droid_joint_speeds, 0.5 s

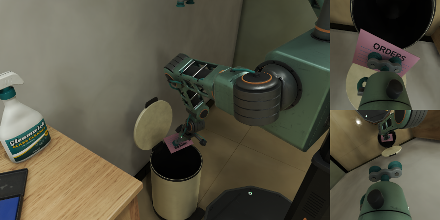R joints 150 -15 44 65 56 -77 -11, 518 34 1183, 0 0 -100, 0 100 0, 40. L joints 78 -12 24 79 33 30 13, 503 62 537, 48 4 -88, -7 100 0, 0. Torso joints 611. Camera -172 737 1473, 59 -52 -61, -66 -75 -1

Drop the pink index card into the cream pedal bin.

[0.00, 0.00, 0.00, 0.00, 0.00, 0.00, 0.00, 0.00, -0.56, -0.07, -0.13, -0.87, -0.18, -0.22, -0.23, 1.00, -0.001]
